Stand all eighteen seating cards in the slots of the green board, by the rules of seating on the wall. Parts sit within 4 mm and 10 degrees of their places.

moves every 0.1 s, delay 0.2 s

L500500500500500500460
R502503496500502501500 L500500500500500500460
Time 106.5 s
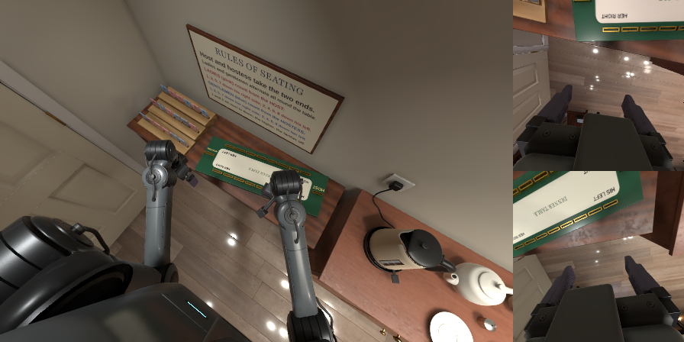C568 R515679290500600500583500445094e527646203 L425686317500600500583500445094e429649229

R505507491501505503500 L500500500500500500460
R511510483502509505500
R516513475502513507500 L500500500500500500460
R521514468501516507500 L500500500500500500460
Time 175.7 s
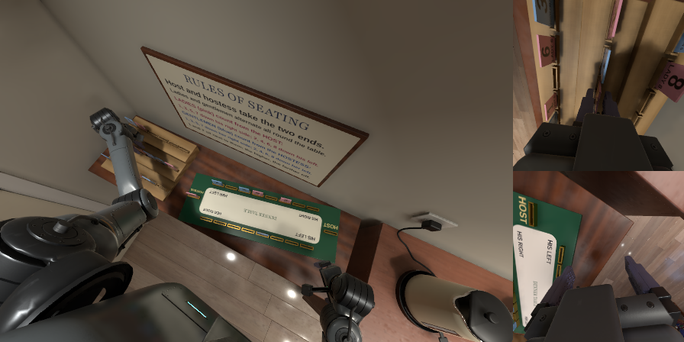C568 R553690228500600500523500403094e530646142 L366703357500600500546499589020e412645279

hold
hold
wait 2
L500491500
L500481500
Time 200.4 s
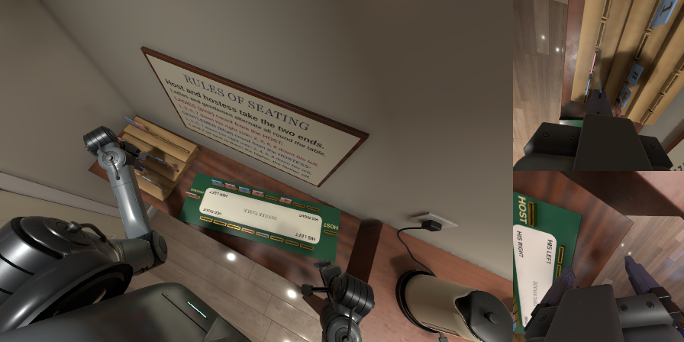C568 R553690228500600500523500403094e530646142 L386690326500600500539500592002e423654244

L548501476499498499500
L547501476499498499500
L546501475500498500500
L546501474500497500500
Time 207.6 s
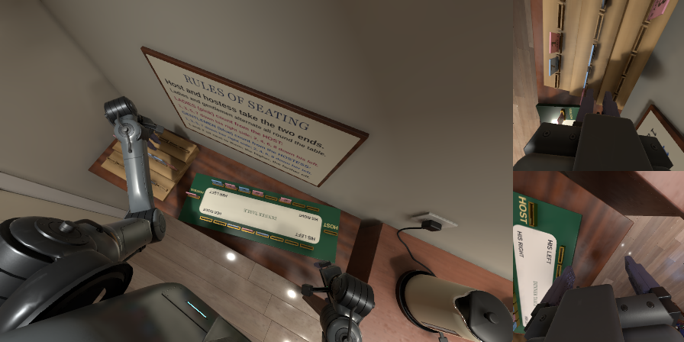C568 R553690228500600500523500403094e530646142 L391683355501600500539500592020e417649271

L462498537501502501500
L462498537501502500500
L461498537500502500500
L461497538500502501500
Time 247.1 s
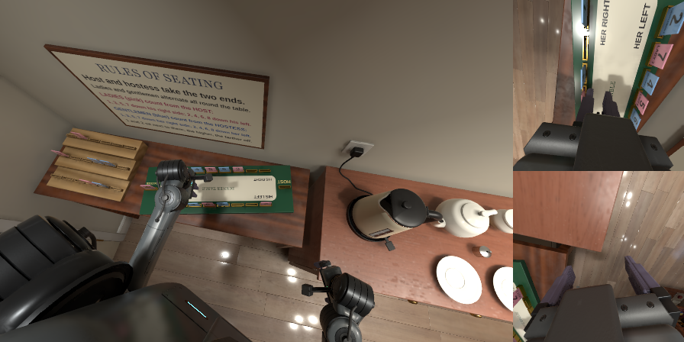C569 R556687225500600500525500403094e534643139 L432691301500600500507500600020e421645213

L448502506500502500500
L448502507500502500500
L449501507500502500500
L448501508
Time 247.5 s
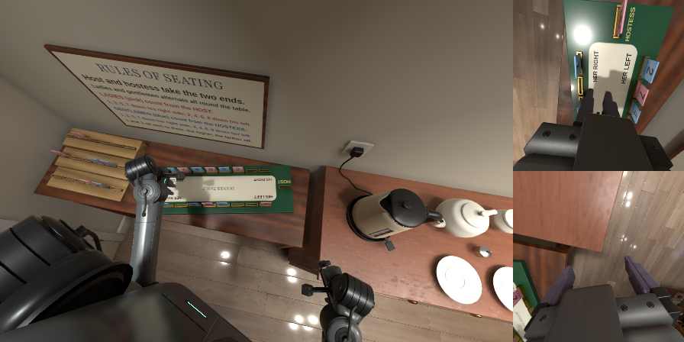C569 R556687225500600500525500403094e534643139 L409692303501600500510500599020e429647217

L448501508500502501500
L448501508500502501500
L448501507500502500500
L448501507500502500500
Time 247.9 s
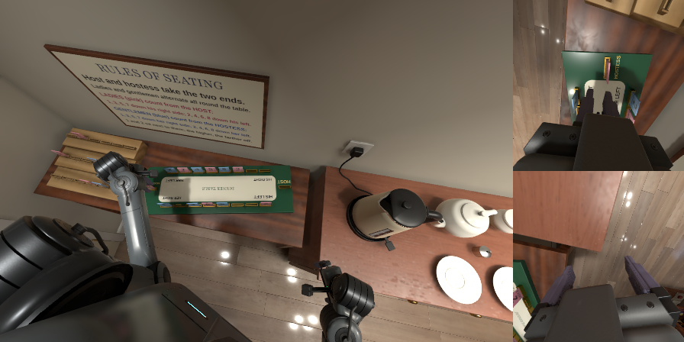C569 R556687225500600500525500403094e534643139 L386692306500600500513500599020e429650229

L448501508
L447501507500502501500
L447501507
L448501507500502500500
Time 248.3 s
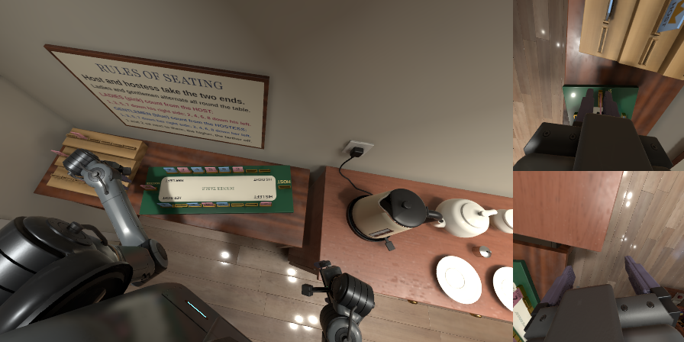C569 R556687225500600500525500403094e534643139 L362692308501600500516500599020e421650243

L449500506500502500500
L451500506500502501500
L459500505
L472500503
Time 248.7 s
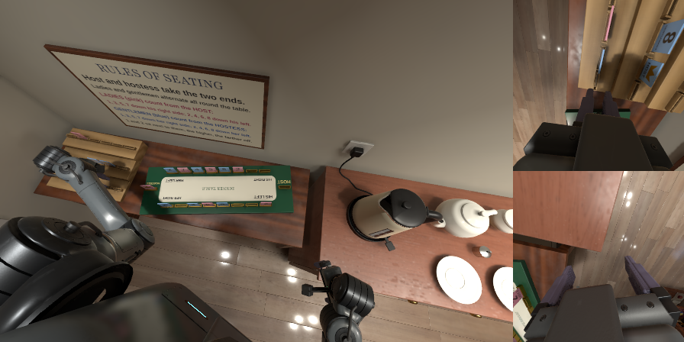C569 R556687225500600500525500403094e534643139 L340693311501600500519500598020e409646256

L485501502
L494501501
hold
L500500500500501500500
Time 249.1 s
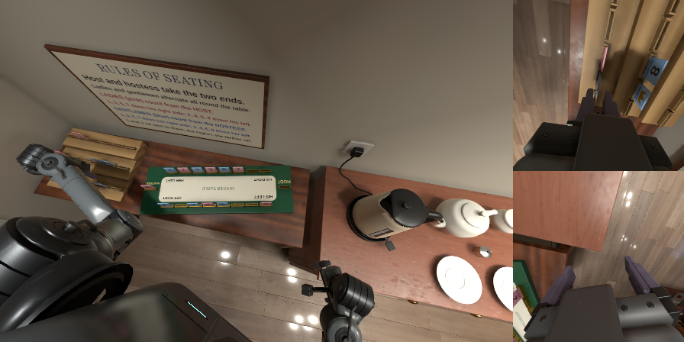C569 R556687225500600500525500403094e534643139 L331693312500600500519500598020e404643260

hold
hold
L500509500
L500519500
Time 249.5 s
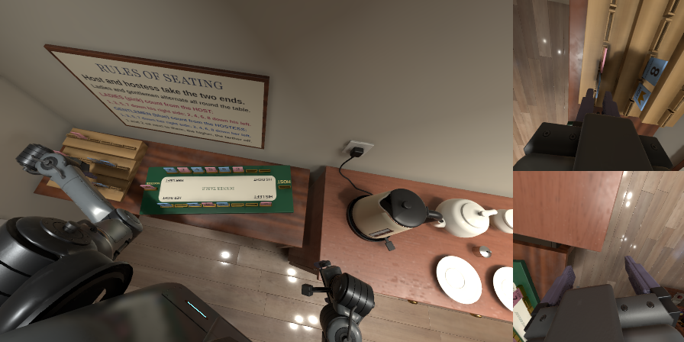C569 R556687225500600500525500403094e534643139 L331693312500600500520500598020e404643260

L501524499
L500523499
L500517500
L500510501
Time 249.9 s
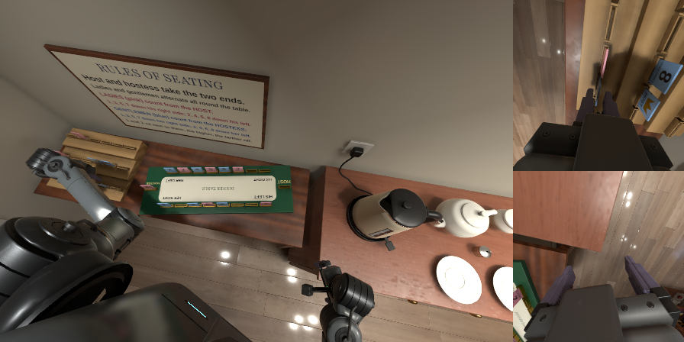C569 R556687225500600500525500403094e534643139 L331702311501600500520500598020e405644261

hold
L500501500
L500500500501500500480
hold
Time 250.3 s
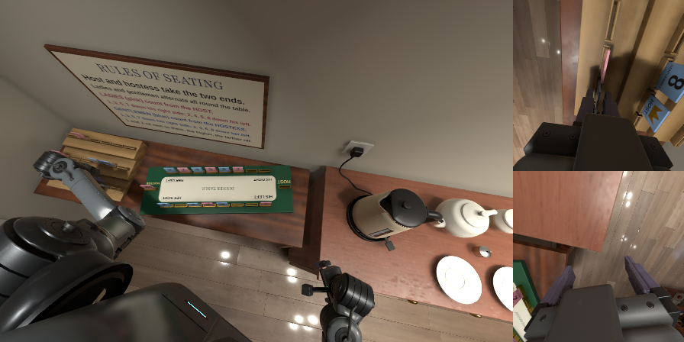C569 R556687225500600500525500403094e534643139 L331705312500600500520500598020e405643262

hold
hold
hold
hold
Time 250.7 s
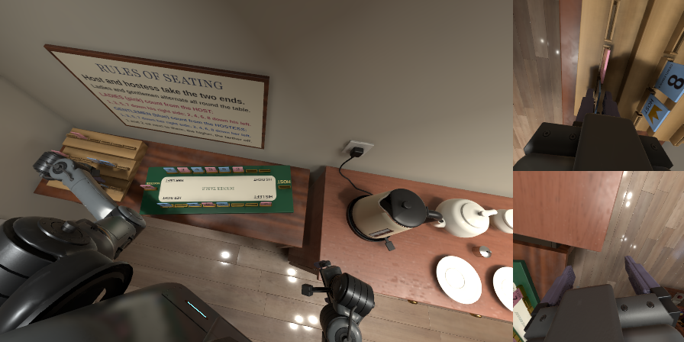C569 R556687225500600500525500403094e534643139 L331705312500600500520499598010e406644262

hold
L500500500
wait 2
L500491500
L501482500
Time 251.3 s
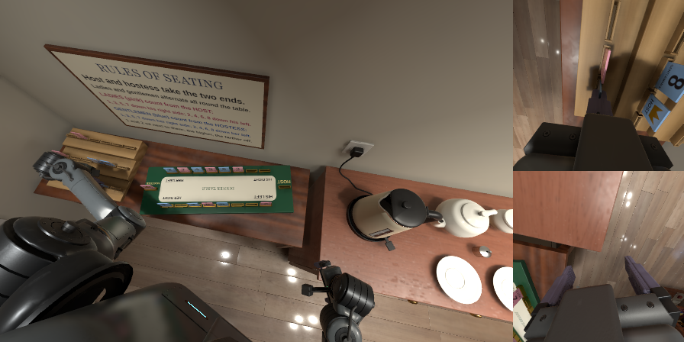C569 R556687225500600500525500403094e534643139 L331705312500600500520500598002e406644262

L505475500
L512471500499499500500
L527475500
L541482501500498500500
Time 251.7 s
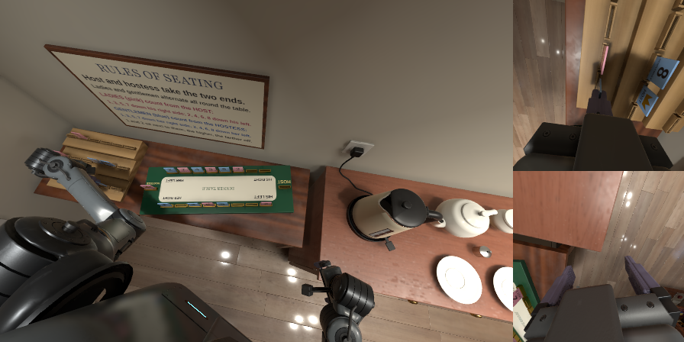C569 R556687225500600500525500403094e534643139 L334695312500600500519500598002e406645259

L551489500
L553492499500498499500
L553495499500498499500
L553497499500498499500
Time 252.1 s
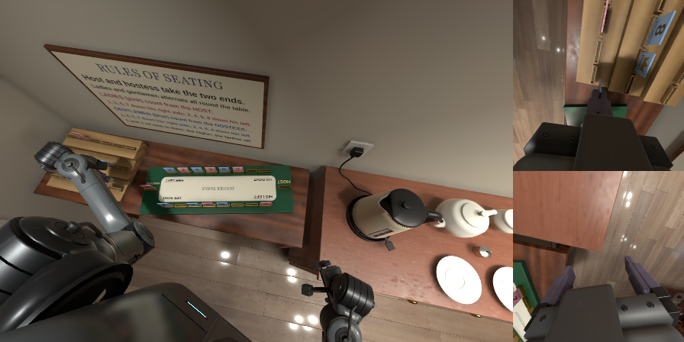C569 R556687225500600500525500403094e534643139 L354688312500600500517500599002e415649248

L554498498500498499500
L554499497500498500500
L554500496500498500500
L553500496500498499500
